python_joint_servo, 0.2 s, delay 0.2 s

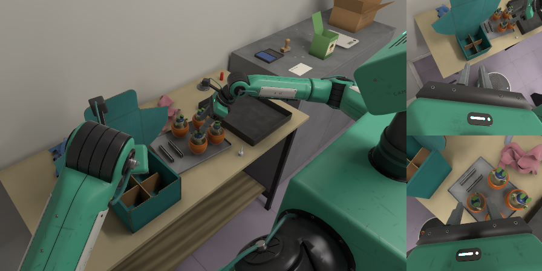R joints 61 44 -67 100 -111 62 3, 661 -154 165, 36 41 -84, 75 -66 -1, 55. L joints 49 67 -8 137 -85 98 26, 430 296 433, 47 -33 -82, -56 -83 1, 22. Torso joints 695. Base. Camera 31 467 906, 52 -52 -68, -68 -74 4
right.servo_j([1.062, 0.770, -1.172, 1.749, -1.942, 1.079, 0.051])
right.gripper.move(0.055)
left.servo_j([0.848, 1.162, -0.141, 2.399, -1.491, 1.718, 0.450])
left.gripper.move(0.022)
torso.move(0.695)
base.move(0.000, 0.000, 0.000)

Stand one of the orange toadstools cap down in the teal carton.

right.servo_j([1.041, 0.753, -1.183, 1.723, -1.963, 1.053, 0.043])
base.move(0.000, 0.000, 0.001)
